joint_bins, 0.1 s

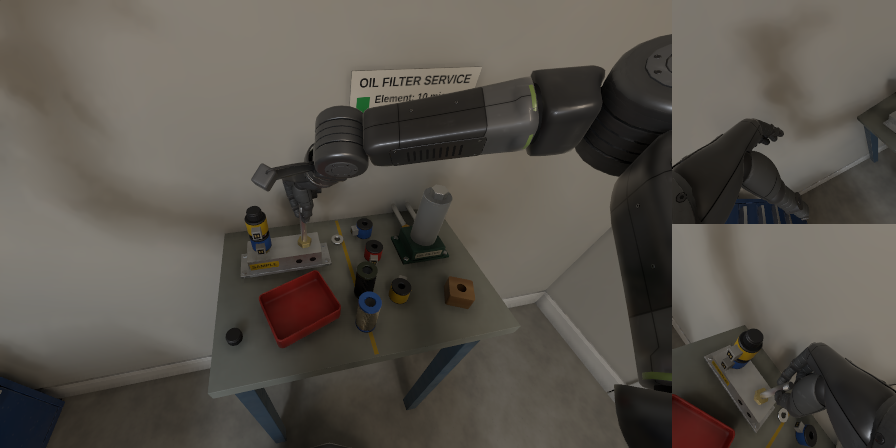R joints 122 28 -115 104 76 -51 63, 537 -43 940, 0 0 -100, 93 36 0, 0, tips 12 35 124, 16 56 126, 7 44 68, -10 40 61, -21 40 55. L joints 120 63 -64 94 85 -104 29, 467 370 1187, 0 0 -100, -100 0 0, 96, tips 15 12 123, 21 -106 124, 4 -106 125, -13 -107 122, -28 -104 102. Torso joints 217. Base. Head -12 38. Camera 134 -16 1307, 69 -17 -70, -21 -98 3

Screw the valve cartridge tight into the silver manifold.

129 115 128 123 131 103 168 0 129 129 128 128 128 128 128 128 127 128 128 128 128 128 127 128 128 128 128 128 128 128 255 128 128 128 128 128 128 128 128 128 128 128 128 128 128 128 128 128 128 128 128 128
